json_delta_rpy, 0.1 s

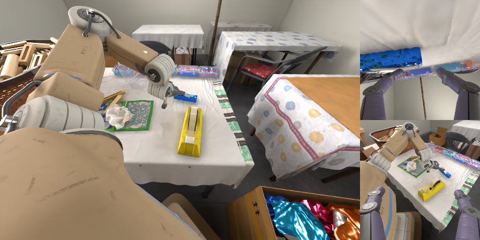R 282 15 386, -3 86 -51, 100 -2 -8, 126, tips 0 -74 146, 0 74 147. L 465 485 54, 69 45 -57, -49 86 9, 60, tips 0 39 146, 0 -38 147. Camera 103 59 419, 47 50 -73, 73 -69 0

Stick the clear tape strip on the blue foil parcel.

{}
